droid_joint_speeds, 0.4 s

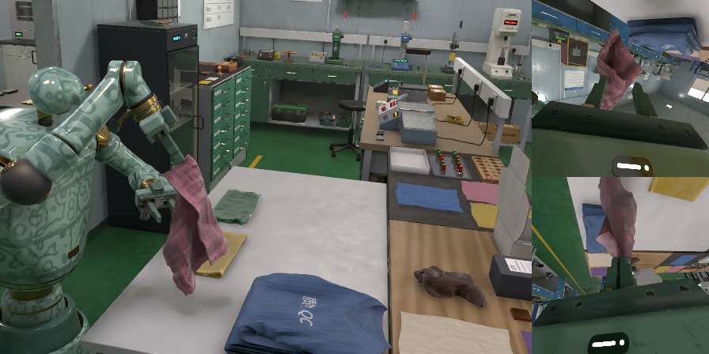R joints 121 37 -63 92 134 -125 78, 555 -168 1230, 48 22 -85, -39 92 1, 2. L joints 46 35 -55 140 28 -60 56, 458 -3 1000, 66 -73 -18, 74 68 -1, 45. Torso joints 249. Base. Camera 974 -1239 1599, -18 92 -34, 98 21 5

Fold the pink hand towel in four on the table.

[0.21, -0.20, -0.30, -0.09, -0.07, -0.01, 0.56, 1.00, -0.37, -0.46, -0.04, -0.07, -0.74, -0.23, 0.15, 0.62, 0.000, 0.000, 0.000, 0.000]
